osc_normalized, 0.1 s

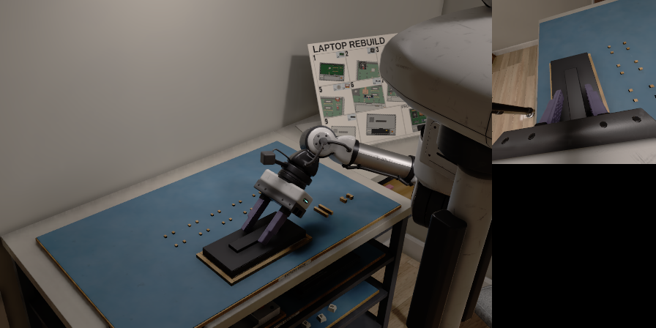R 566 145 53, -12 72 -68, 99 17 0, 42. Camera -206 634 732, 75 -45 -50, -51 -86 1

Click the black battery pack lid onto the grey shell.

[0.001, -0.001, 0.043, 0.000, 0.000, 0.000, 0.24]
